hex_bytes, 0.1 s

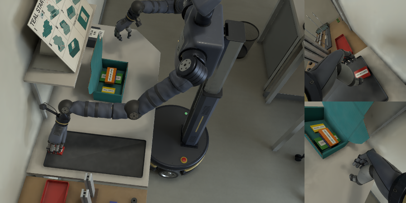R -29 1369 1340, 17 99 4, -95 17 -24, 30, tips 15 24 124, 21 69 125, 4 69 125, -13 70 122, -27 71 109. L -344 1436 665, -20 98 4, 18 0 98, 63, tips 15 -8 124, 21 -85 125, 4 -86 125, -13 -86 121, -27 -88 110. Base. Camera 1531, 8 83 55, 99 -10 0

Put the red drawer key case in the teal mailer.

800800800800800800B0980080080080080080080080080080080080080080080081780B8B48008008006C98007C08008008268007FF8127FF800800800800800800800800800
